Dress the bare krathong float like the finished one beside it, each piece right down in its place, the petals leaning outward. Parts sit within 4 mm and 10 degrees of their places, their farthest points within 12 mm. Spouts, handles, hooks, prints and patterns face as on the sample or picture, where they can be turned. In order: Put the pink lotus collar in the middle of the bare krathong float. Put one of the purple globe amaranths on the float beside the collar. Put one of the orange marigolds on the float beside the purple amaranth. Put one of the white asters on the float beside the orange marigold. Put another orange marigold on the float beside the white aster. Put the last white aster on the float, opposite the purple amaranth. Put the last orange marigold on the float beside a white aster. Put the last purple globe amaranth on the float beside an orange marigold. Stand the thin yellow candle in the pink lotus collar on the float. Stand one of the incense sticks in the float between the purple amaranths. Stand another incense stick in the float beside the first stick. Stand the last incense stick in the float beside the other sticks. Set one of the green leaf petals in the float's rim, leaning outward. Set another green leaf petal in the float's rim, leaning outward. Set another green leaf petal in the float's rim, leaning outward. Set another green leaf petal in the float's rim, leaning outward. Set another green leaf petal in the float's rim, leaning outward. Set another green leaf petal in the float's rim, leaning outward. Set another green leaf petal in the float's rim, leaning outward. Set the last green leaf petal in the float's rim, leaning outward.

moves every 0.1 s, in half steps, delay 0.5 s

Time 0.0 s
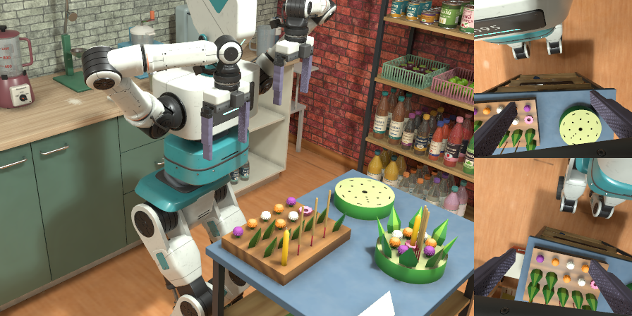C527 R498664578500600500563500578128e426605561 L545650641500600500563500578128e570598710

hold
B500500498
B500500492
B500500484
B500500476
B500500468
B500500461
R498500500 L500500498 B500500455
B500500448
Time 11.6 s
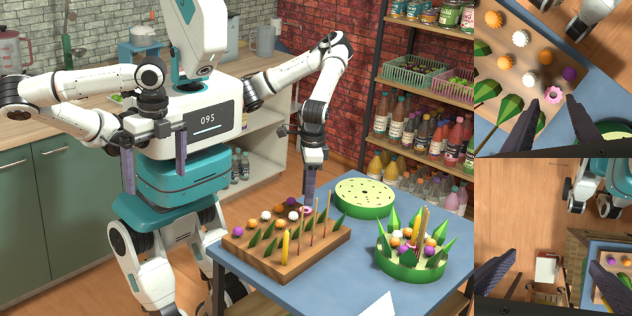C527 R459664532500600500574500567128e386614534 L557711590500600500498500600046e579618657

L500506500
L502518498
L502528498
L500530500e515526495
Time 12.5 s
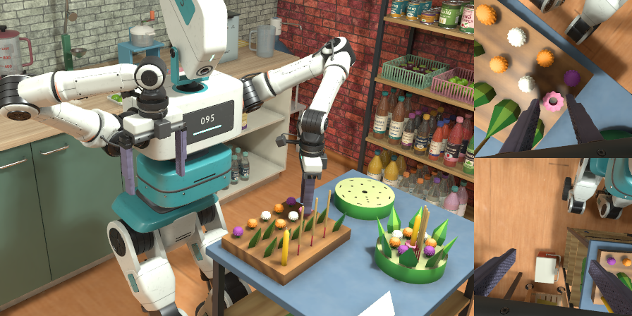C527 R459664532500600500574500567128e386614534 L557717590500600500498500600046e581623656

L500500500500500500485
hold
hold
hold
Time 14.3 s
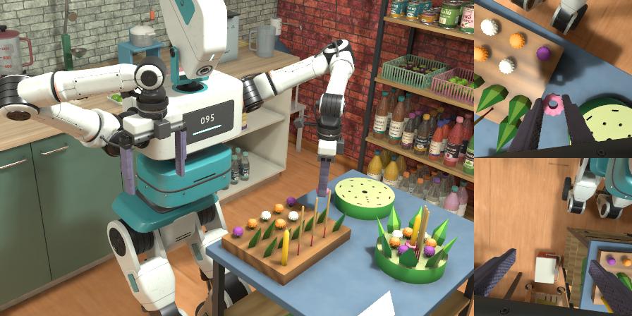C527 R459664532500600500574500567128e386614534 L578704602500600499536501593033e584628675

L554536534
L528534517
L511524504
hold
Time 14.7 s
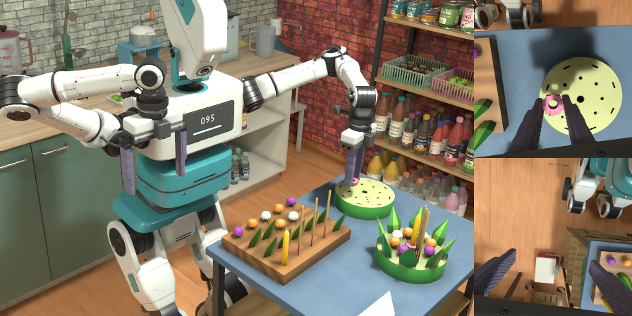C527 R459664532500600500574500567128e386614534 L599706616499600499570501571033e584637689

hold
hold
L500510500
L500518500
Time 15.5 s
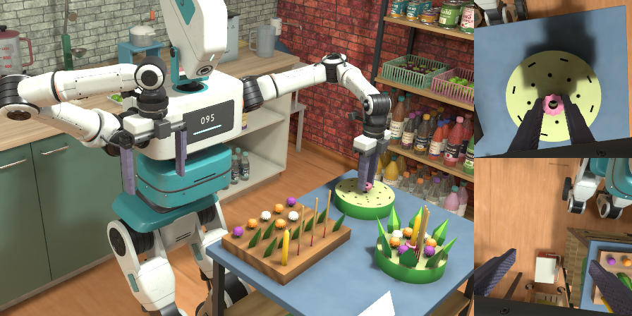C527 R459664532500600500574500567128e386614534 L605713619501600500571500571033e585643691

hold
L500500500500500500508
hold
hold
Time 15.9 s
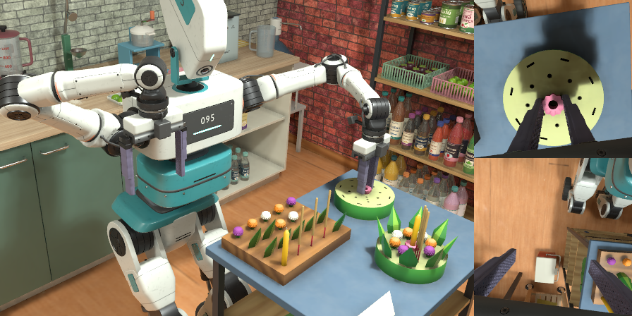C527 R459664532500600500574500567128e386614534 L605715619501600500571500571033e585643691

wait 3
L500498500
L500482500
L496462499
L476448493500498500500
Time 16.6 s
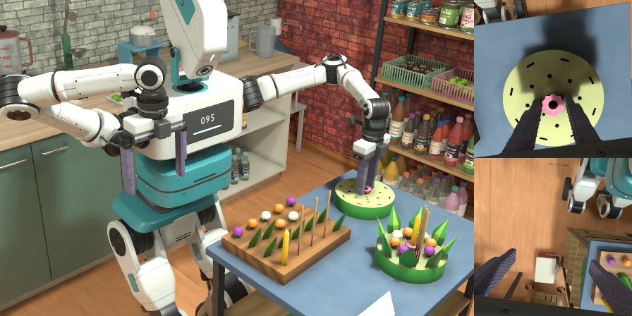C527 R459664532500600500574500567128e386614534 L605715619501600500571500571041e585643691

L452442483500492500500
L418454469500472502500e497468484
L390470459500452502500e498462472
L377484457500438500500e498458462
L373494456500432500500
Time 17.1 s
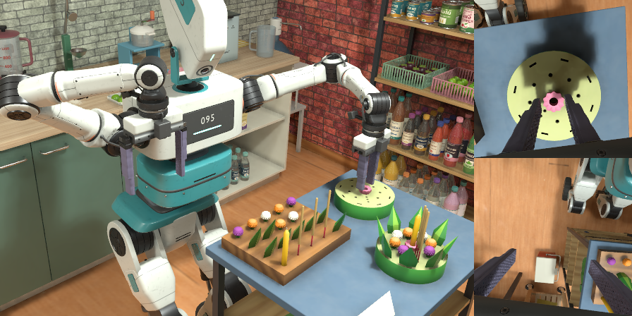C527 R459664532500600500574500567128e386614534 L601707618501600500570500572041e584642691

L373502456500432502500
L375510458499438504500e492454428
L391524463498456502500e490460429
L411534471498478502500e493476432
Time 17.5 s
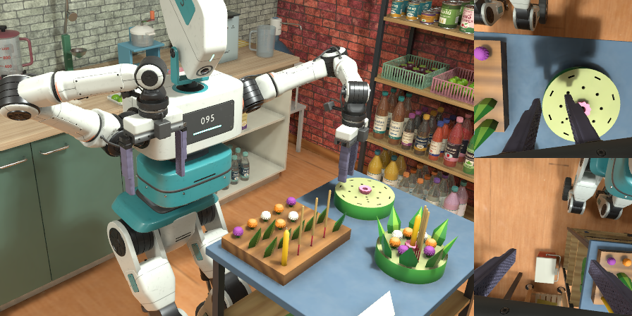C527 R459664532500600500574500567128e386614534 L577701609501600500538499593041e584634686

L445536480e499494453
L478532490498498502500
L493520497
hold
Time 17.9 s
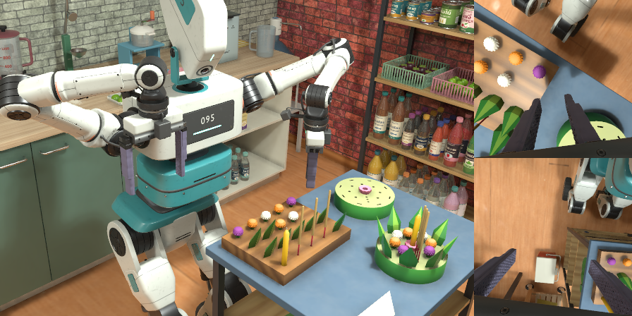C527 R459664532500600500574500567128e386614534 L555703602501600501501499600041e582623670

hold
L500508498
L500516498
L500526500
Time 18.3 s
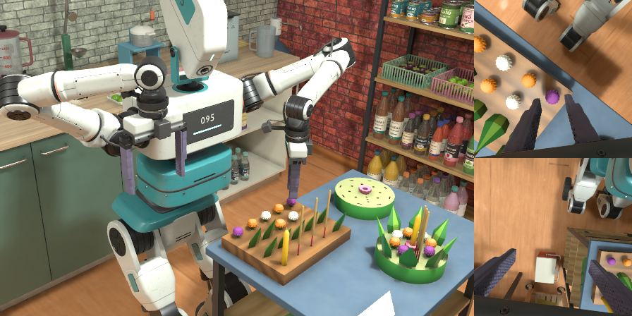C527 R459664532500600500574500567128e386614534 L547709599501600500498500600041e582623663

L500534502
L500530500
L500520500
hold
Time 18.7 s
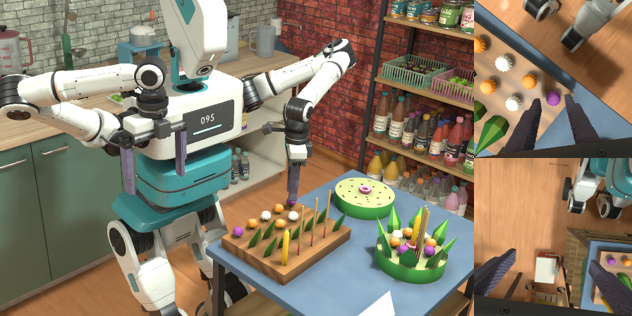C527 R459664532500600500574500567128e386614534 L547711599500600500498500600041e582624662

hold
L500500500
hold
L500500500500500500497
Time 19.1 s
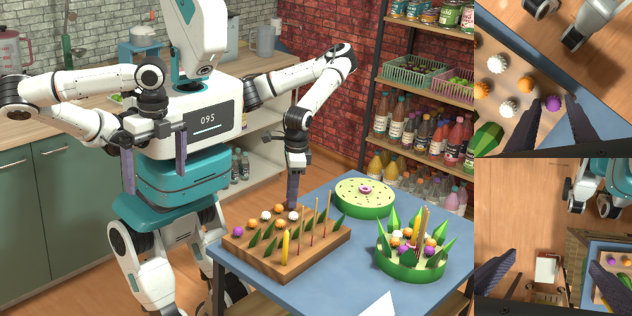C527 R459664532500600500574500567128e386614534 L547717599500600500498500600041e583626660

L500500500500500500496
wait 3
L500500500500500500497
hold
L500500500500500500497
hold
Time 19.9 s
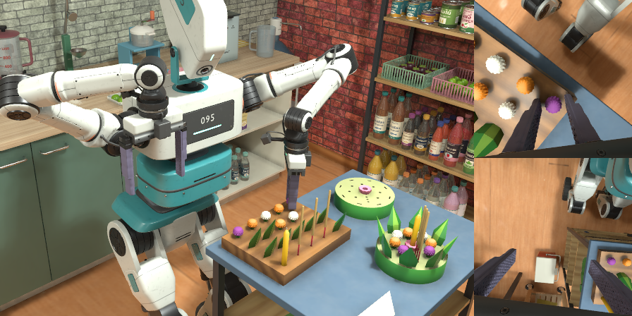C527 R459664532500600500574500567128e386614534 L547717599500600500498500600037e583626660

L500500500500500500497
hold
L500500500500500500497
L500496500
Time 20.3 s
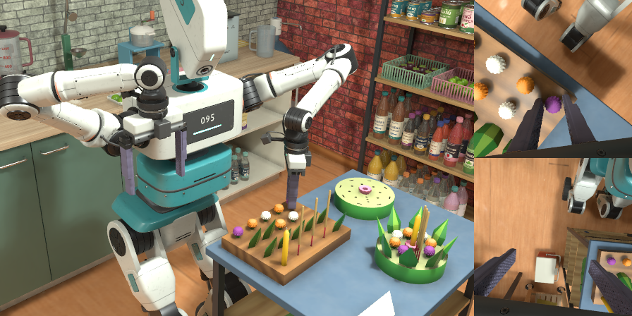C527 R459664532500600500574500567128e386614534 L547717599500600500498500600031e583626660

L500480500
L500462500
L502444500e490476520
L511434502e489476529
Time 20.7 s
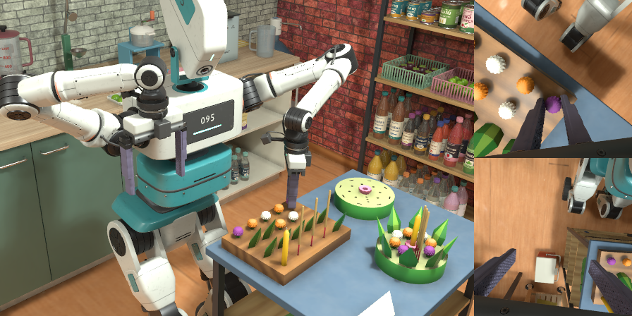C527 R459664532500600500574500567128e386614534 L547717599500600500498500600026e583626660

L540434508e494490542
L576442515500496500500
L606458520500476502500
L625474522502456500500
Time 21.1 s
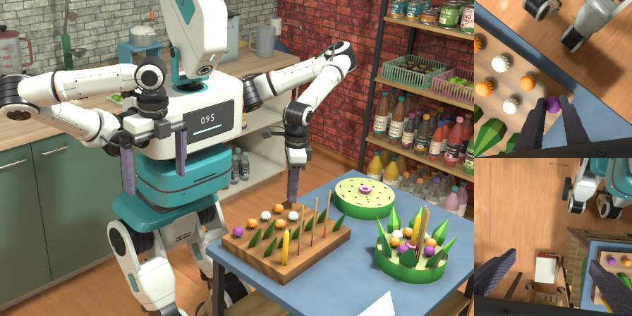C527 R459664532500600500574500567128e386614534 L547709599500600500498500600026e582623663

L633488524502440498500e502518540
L635498524502430498500e500512529
L635506524502428498500
L635514522502436498500e511530504
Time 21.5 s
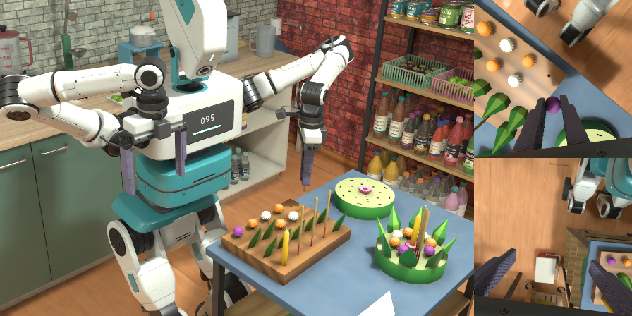C527 R459664532500600500574500567128e386614534 L566696603499600500485500599025e582625675

L618526519502460498500e514534497
L597538515502484498500e511524492
L561538508499496496500
L527532503
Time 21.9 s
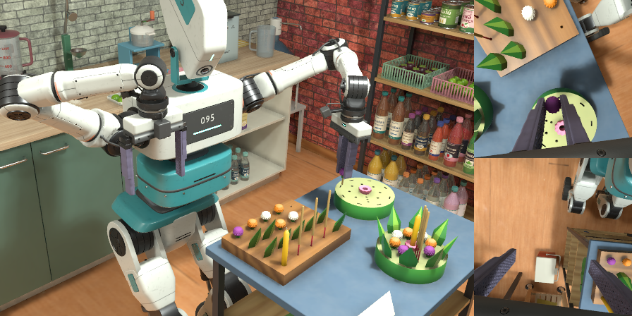C527 R459664532500600500574500567128e386614534 L595696608499600500439499579025e583629682

L508520500
hold
hold
hold
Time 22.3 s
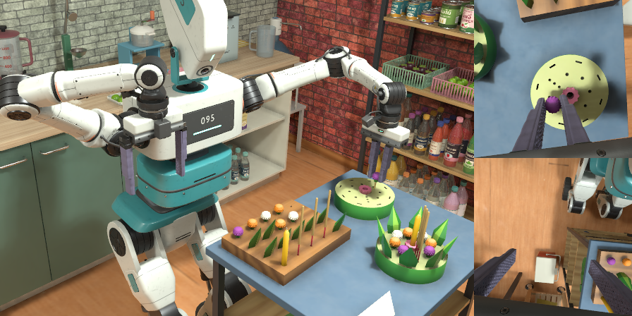C527 R459664532500600500574500567128e386614534 L612702611499600500430499571025e585634680

L502510498
L502518498
L500520500
L500518500
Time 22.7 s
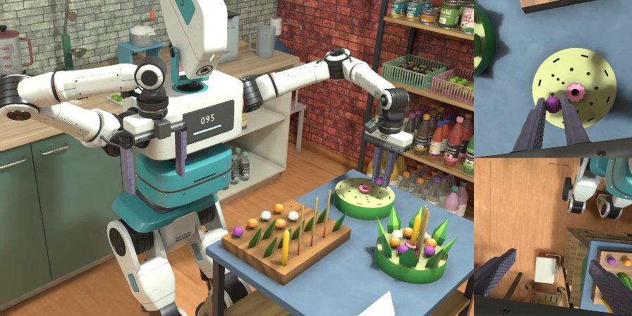C527 R459664532500600500574500567128e386614534 L613705611500600500430500571025e586635681

L500516500
L500512500
L500508500
hold
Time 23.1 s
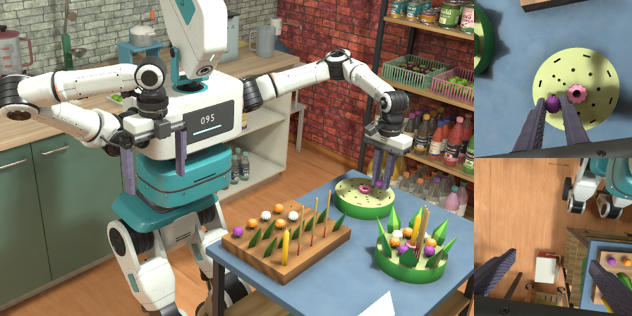C527 R459664532500600500574500567128e386614534 L614708610500600500430500571025e586636680

hold
hold
L500500500500500500509
hold
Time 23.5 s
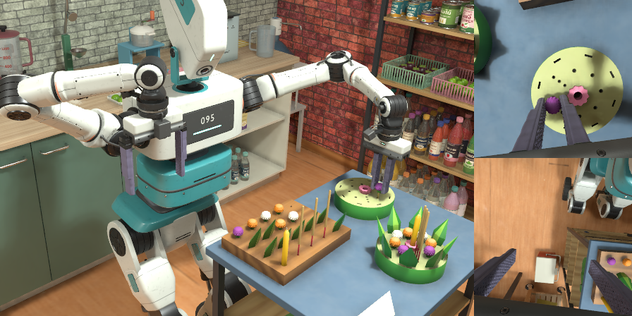C527 R459664532500600500574500567128e386614534 L614710610500600500430500571026e586637680

hold
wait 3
L500488500
L500468500
L495458505
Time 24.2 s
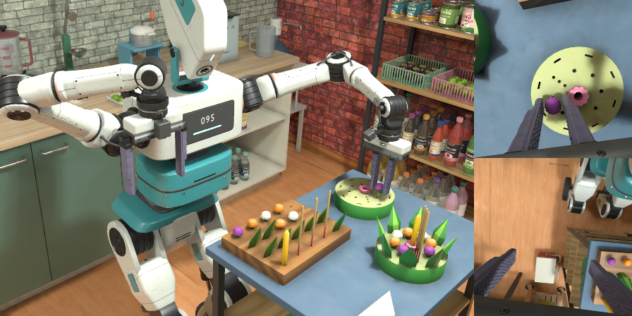C527 R459664532500600500574500567128e386614534 L614710610500600500430500571035e586637680

L488464513
L483480516
L483500516
L487518515
L493532507
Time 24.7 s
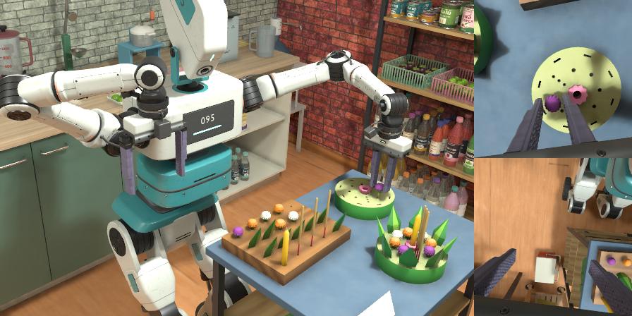C527 R459664532500600500574500567128e386614534 L613706611500600500430500571035e586636681

L498536500
L500534500
L500526502
L500516502
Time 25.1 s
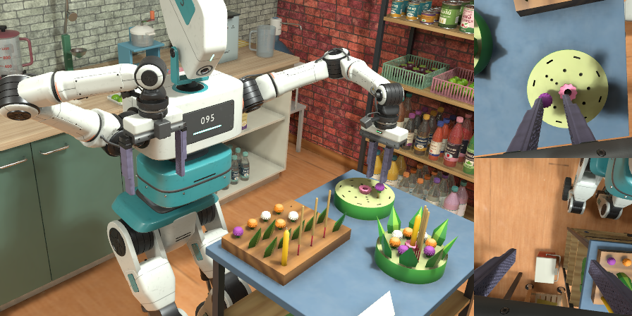C527 R459664532500600500574500567128e386614534 L610704614500600500430500571035e585637685

hold
hold
L500506500
hold
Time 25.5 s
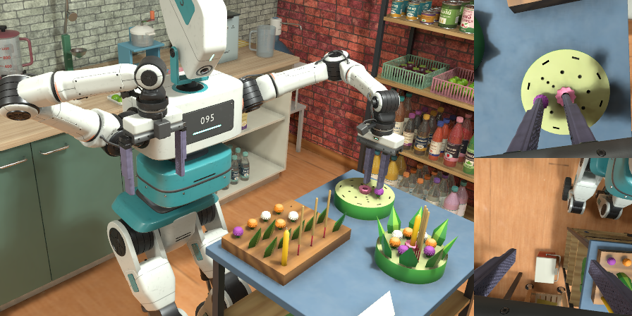C527 R459664532500600500574500567128e386614534 L610709614501600500430501571035e585639686

L500492500
L498472498
L480456490500494502500
L454450483500486500500
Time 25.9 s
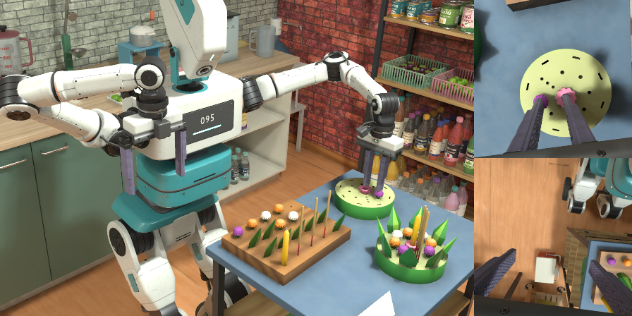C527 R459664532500600500574500567128e386614534 L610710615501600500430501571034e585639686

L421460471500466500500
L392474460500442500500e494466479
L379488457500426500500e493460467
L377496457500416502500e492458459
L377502455500414502500e489454447
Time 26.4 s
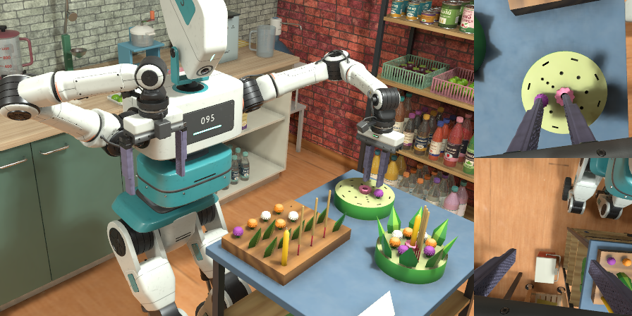C527 R459664532500600500574500567128e386614534 L606703613500600500427500569035e585636685

L374508454498414502500e485452436
L374512454498418502500e479450427
L377518455498424502500
L388526461498446502500
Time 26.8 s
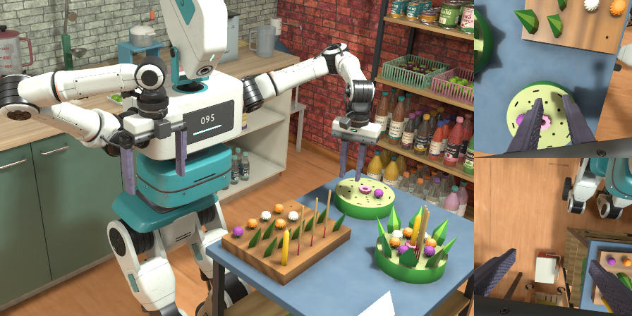C527 R459664532500600500574500567128e386614534 L583698605501600500404501529035e583628679

L406536468498470502500
L438538478498486502500
L469534486
L491522494
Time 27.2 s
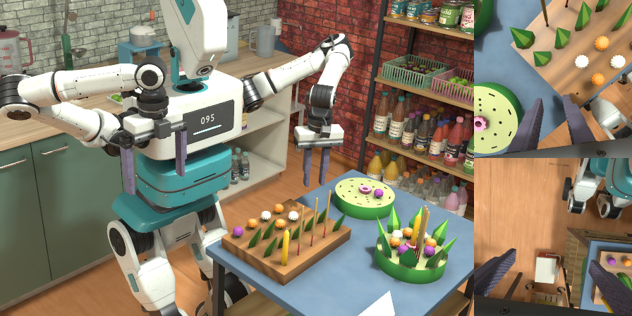C527 R459664532500600500574500567128e386614534 L552701594501600500408501461035e578617662

L498508498
hold
hold
L502506500
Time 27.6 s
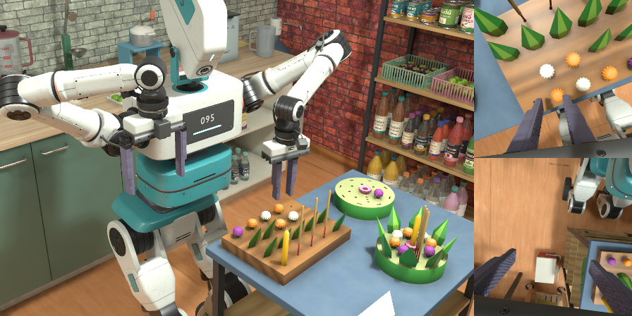C527 R459664532500600500574500567128e386614534 L538708589500600500415500448035e574614649

L502516500
L500528500
L500534500e499504484
L500530500e497502486
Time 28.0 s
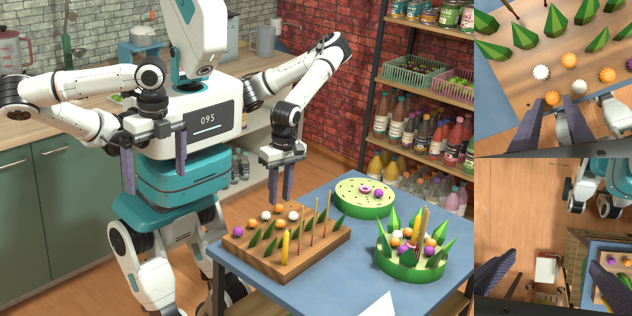C527 R459664532500600500574500567128e386614534 L537709589500600500415500448035e575615649

L500520500e498504490
Le499504496
hold
hold
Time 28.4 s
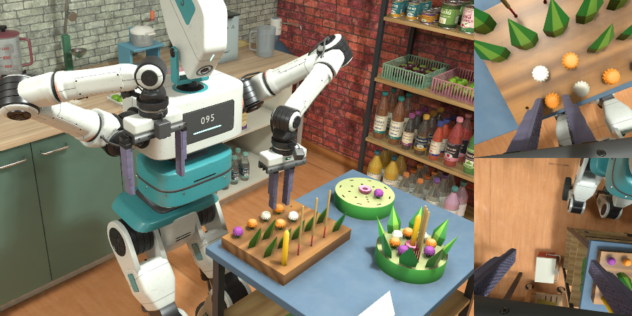C527 R459664532500600500574500567128e386614534 L537715589500600500415500448035e575616646

L500500500500500500497
L500500500500500500496
hold
hold
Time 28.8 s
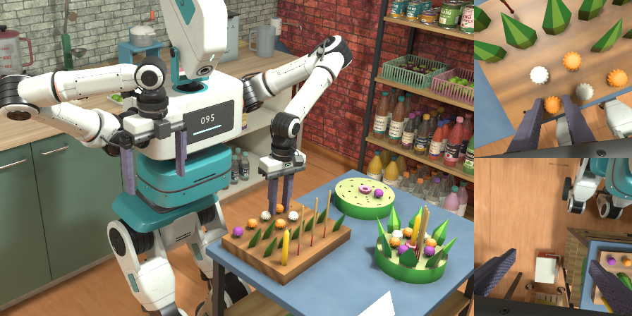C527 R459664532500600500574500567128e386614534 L537717589500600500415500448035e575617645

L500500500500500500497
hold
L500496500500500500497
L500480500
L500462500
L502444502
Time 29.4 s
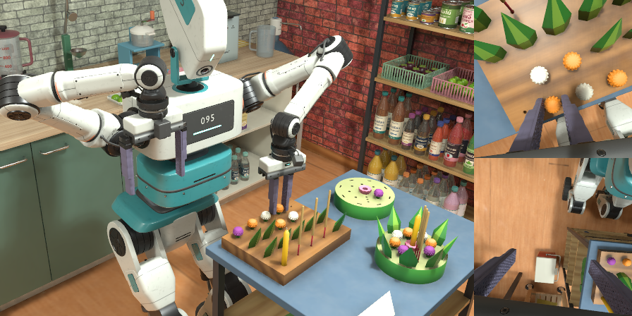C527 R459664532500600500574500567128e386614534 L537717589500600500415500448028e575617645

L511436506
L541440520500504500500
L574448534500510500500
L603464545502522500500
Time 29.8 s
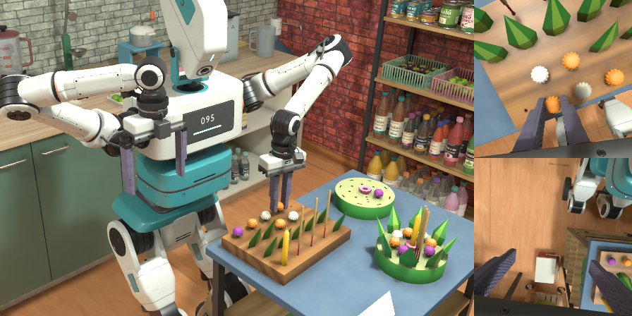C527 R459664532500600500574500567128e386614534 L537713589500600500415500448025e575615647

L620478549502536500500e526542589
L628488550502546500500e521546584
L630494549502552498500e516548570
L632498547502554498500e511546557
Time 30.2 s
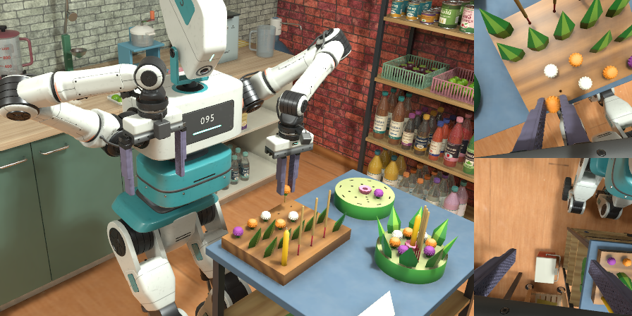C527 R459664532500600500574500567128e386614534 L549699594499600499412499453025e577615660

L634502547502554498500e508542541
L633508545502550498500e506536531
L629512544500544498500e506530519
L616522540502530498500e505522507
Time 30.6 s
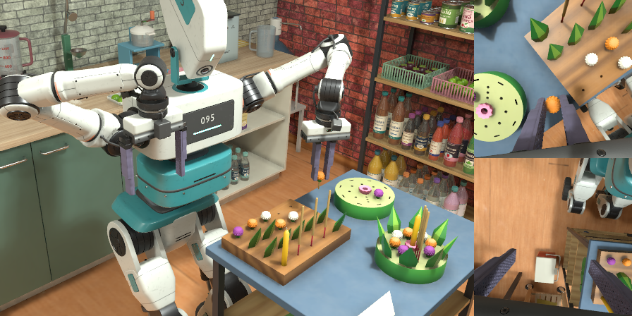C527 R459664532500600500574500567128e386614534 L577696605499600500401499487025e582625679

L596532534502516498500
L563536520
L530532508501502496500e506522501
L510520500
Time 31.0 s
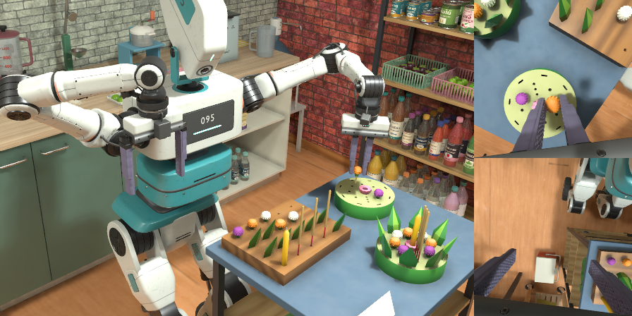C527 R459664532500600500574500567128e386614534 L602697614499600499402499519025e584634687

hold
hold
hold
L500508500
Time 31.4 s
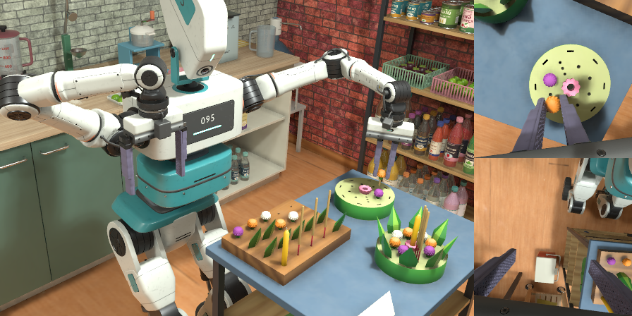C527 R459664532500600500574500567128e386614534 L617704619499600500403499526025e585638687

L500518500
L500522500
L500518500
L500514500
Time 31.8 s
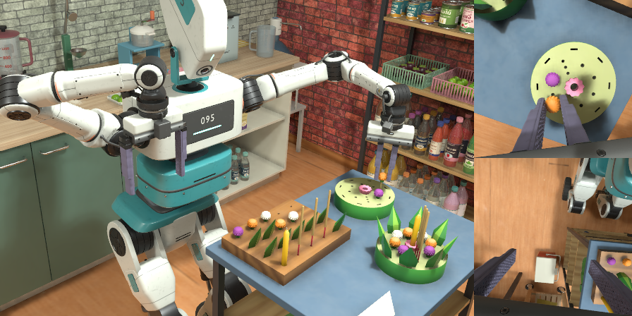C527 R459664532500600500574500567128e386614534 L617705619500600500403500526025e585639687

L500512502
L500508502
hold
hold
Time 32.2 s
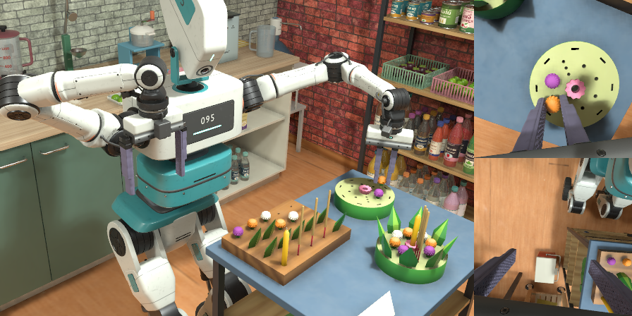C527 R459664532500600500574500567128e386614534 L617709619500600500403500526025e585640687

L500502500
hold
hold
L500500500500500500510
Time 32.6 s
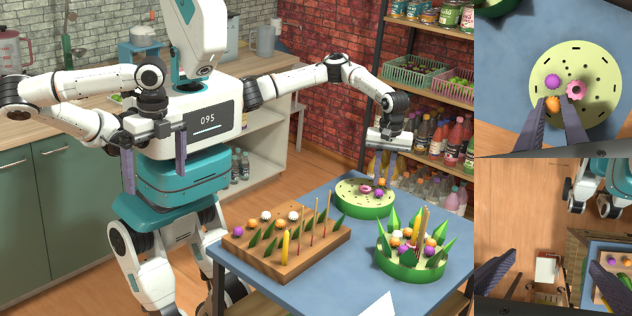C527 R459664532500600500574500567128e386614534 L617710619500600500403500526025e586641687

hold
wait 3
L500484500
L500462500
L492458502
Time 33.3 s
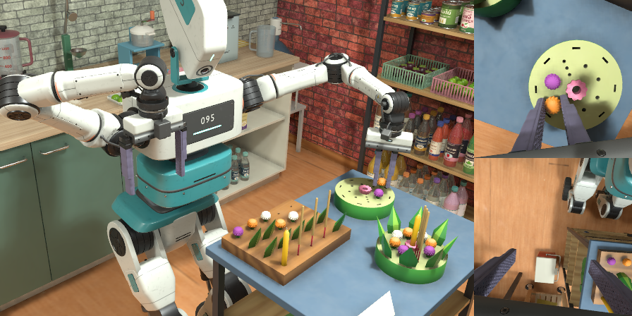C527 R459664532500600500574500567128e386614534 L617710619500600500403500526035e586641687

L483466505
L479486506
L477504507
L482522504
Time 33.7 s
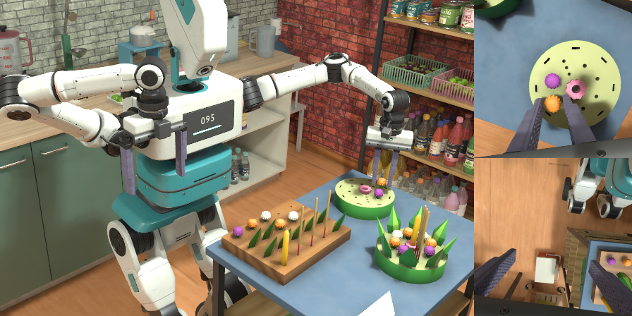C527 R459664532500600500574500567128e386614534 L617706619500600500403500526035e585640687

L494532501
L500534500
L500534500
L498526502
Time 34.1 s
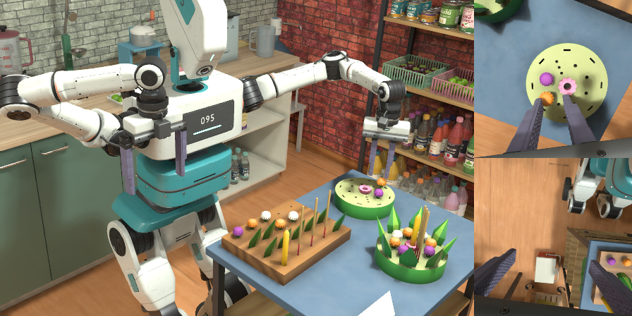C527 R459664532500600500574500567128e386614534 L612703620501600500403501526035e584640690

hold
L500508500
hold
L500506500
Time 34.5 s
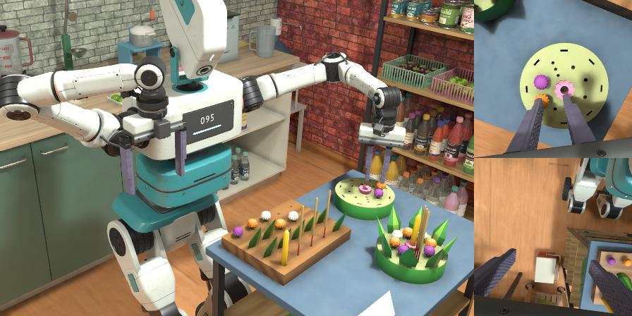C527 R459664532500600500574500567128e386614534 L612709620501600500403501526035e585642690

L500492500
L498474498
L481456487498504502500
L458450474500508502500e497472486
L430460455500528500500e499466474
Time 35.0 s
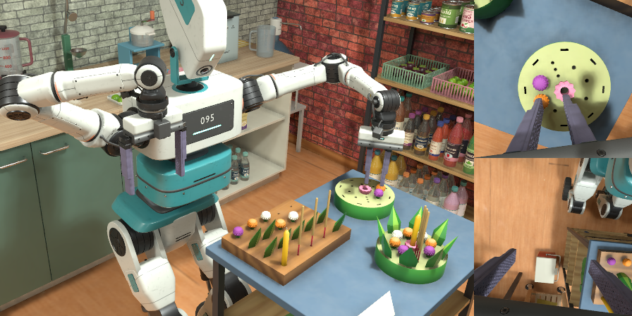C527 R459664532500600500574500567128e386614534 L612710620501600500403501526035e585642690

L404474440500554500500
L393488432500574500500
L388498431500584500500
L388502431500590502500e502474430
